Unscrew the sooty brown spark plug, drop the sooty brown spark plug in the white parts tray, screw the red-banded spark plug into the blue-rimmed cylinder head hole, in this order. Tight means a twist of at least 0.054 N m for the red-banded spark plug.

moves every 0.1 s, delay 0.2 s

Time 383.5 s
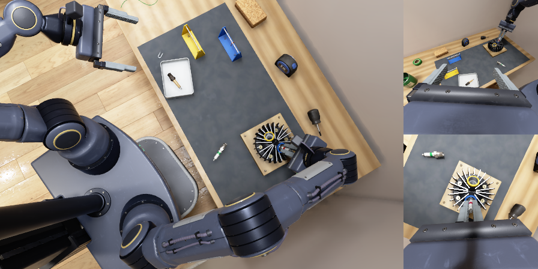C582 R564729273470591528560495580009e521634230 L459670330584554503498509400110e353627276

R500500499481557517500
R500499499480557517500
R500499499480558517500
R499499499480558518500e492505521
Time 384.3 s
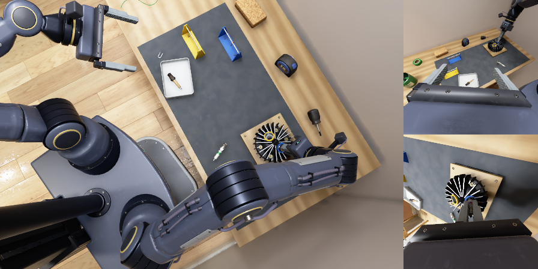C582 R564729273470591528558541429009e515636244 L459670330584554503498509400110e353627276

R499499499495514505500
hold
hold
hold
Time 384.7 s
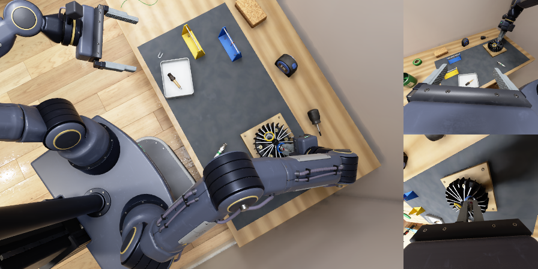C582 R564729273470591528519534408017e514638248 L459670330584554503498509400110e353627276

R500500499501496499500
R499500499507477493500
R499499499514457487500
R499499499519444483500
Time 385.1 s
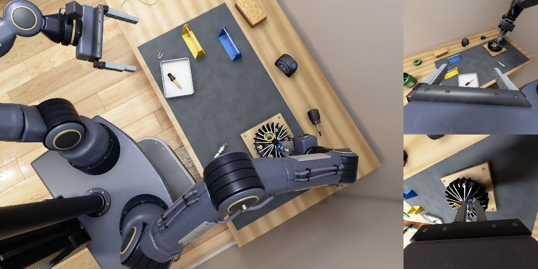C582 R564729273470591527524535409019e514638248 L459670330584554503498509400110e353627276

R500499499520442483500e506496485
R500499499519443483500
R500499500519442482500
R499499499519443483500
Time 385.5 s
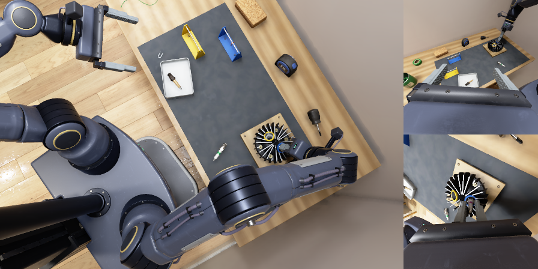C582 R564729273469591528585539464019e516636242 L459670330584554503497509400110e353627276

R499499499519443483500
R500499499519442483500
R499499500519442483500
R499500500520441483500
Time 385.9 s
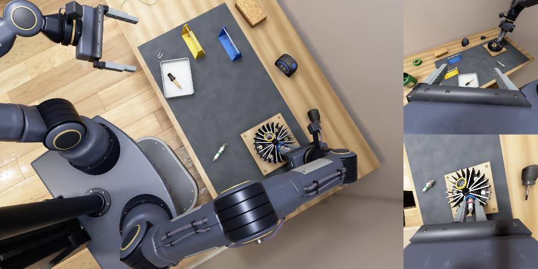C582 R564729273470591528587515547019e519634235 L459670330584554503497509400110e353627276

R499499499520442483500
R500499499520442482500
R499499499519442482500
R499500499519442482500
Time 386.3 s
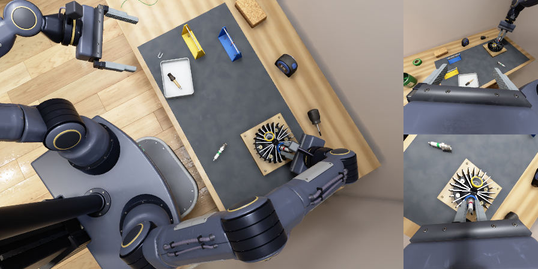C582 R564729273469591528524479595019e522634228 L459670330584554503497509400110e353627276

R499500499519441483500e506503488
R500499499519442483500
R500499500519443483500
R499499500520442482500
